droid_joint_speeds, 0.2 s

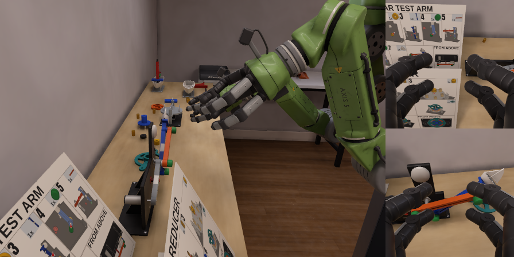R joints -22 -29 60 99 130 85 -93, 578 -111 1081, 89 -9 -44, -9 -100 1, 39, tips 18 -27 147, 18 28 146, -18 28 147, -18 -28 147. L joints 4 -23 85 93 137 128 -138, 541 216 1196, 79 0 -61, 0 -100 0, 40, tips 18 28 146, 18 -28 147, -18 -28 146, -18 27 146. Torso joints 707. Base. Camera 570 725 1375, 1 -92 -39, -100 -3 3

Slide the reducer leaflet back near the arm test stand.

[0.56, -0.13, 0.68, 0.07, 0.37, 0.90, -1.07, 0.69, 0.000, 0.000, 0.000, 0.000, 0.000, 0.000, 0.000, 0.000, 0.000, 0.000, 0.000, 0.000, 0.00, 0.00, 0.00, 0.00, 0.00, 0.00, 0.00, 0.68, 0.000, 0.000, 0.000, 0.000, 0.000, 0.000, 0.000, 0.000, 0.000, 0.000, 0.000, 0.000, 0.000, 0.000, 0.000, 0.00]
